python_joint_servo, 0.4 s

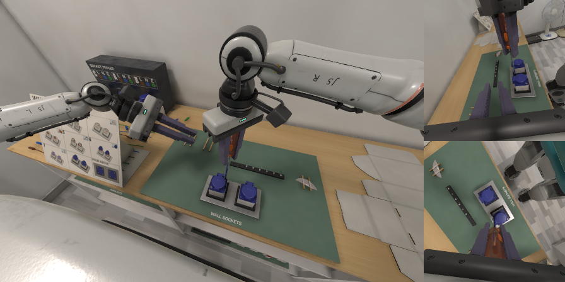R joints 97 4 -84 92 -83 96 -142, 385 53 220, 0 0 -100, -77 64 0, 25. L joints 47 81 -52 117 -54 48 -69, 431 187 216, 26 -79 -55, -96 -18 -19, 20. Torso joints 377. Base. Camera 145 24 545, 64 21 -74, 31 -95 0
right.servo_j([1.699, 0.076, -1.465, 1.610, -1.442, 1.679, -2.476])
right.gripper.move(0.025)
left.servo_j([0.829, 1.415, -0.916, 2.050, -0.941, 0.831, -1.197])
left.gripper.move(0.020)
torso.move(0.377)
base.move(0.000, 0.000, 0.000)

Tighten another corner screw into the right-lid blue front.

right.servo_j([1.700, 0.084, -1.492, 1.602, -1.425, 1.651, -1.850])
right.gripper.move(0.000)
left.servo_j([0.830, 1.413, -0.916, 2.047, -0.942, 0.833, -1.196])
